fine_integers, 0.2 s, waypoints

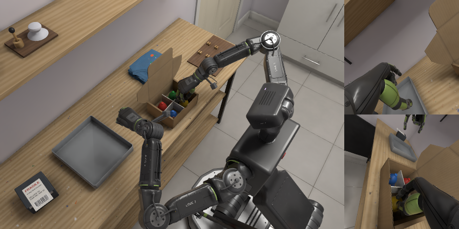R 462 -85 865, 6 6 -100, 53 85 8, 3, tips 14 37 124, 23 53 125, 6 58 125, -11 43 56, -22 42 51. L 528 255 999, 41 -5 -91, -90 11 -42, 49, tips 15 -3 124, 15 -90 125, 6 -43 74, -10 -40 66, -22 -39 60. Base. Camera -9 693 2015, 33 -47 -82, -80 -61 3
46185,-8459,86494,8550,29816,1073,337,1442,3692,12413,2342,5269,12528,577,5790,12503,-1053,4270,5576,-2197,4173,5089,52816,25484,99859,-18707,21083,-4556,4851,1495,-331,12423,1545,-9039,12520,633,-4326,7394,-1011,-3997,6578,-2152,-3940,5984,0,0,0

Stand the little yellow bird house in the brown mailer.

46206,-8467,86561,8553,29823,1061,1294,1443,3122,12436,2363,6122,12549,578,6378,12534,-978,4226,5590,-2152,4171,5090,52826,25462,99847,-18666,20994,-4626,4853,1523,-319,12419,1532,-9015,12595,634,-4364,7359,-1016,-4030,6481,-2108,-3947,5923,8,-43,9
